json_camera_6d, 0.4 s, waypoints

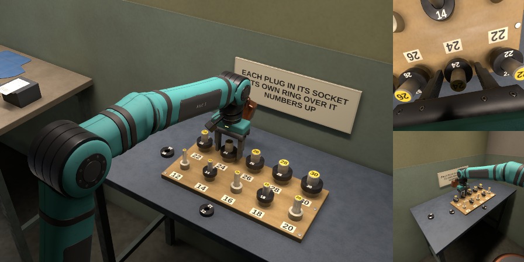R 101 62 1292, 0 82 58, -83 -32 46, 66. Camera 830, 0 -82 -58
{"arm": {"position": [0.101, 0.062, 1.292], "rotation": [-0.559, 0.478, -0.677, -0.829, -0.325, 0.456], "gripper": 0.066}}

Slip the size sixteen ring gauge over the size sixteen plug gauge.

{"arm": {"position": [0.092, 0.023, 1.267], "rotation": [-0.560, 0.478, -0.676, -0.828, -0.326, 0.456], "gripper": 0.066}}
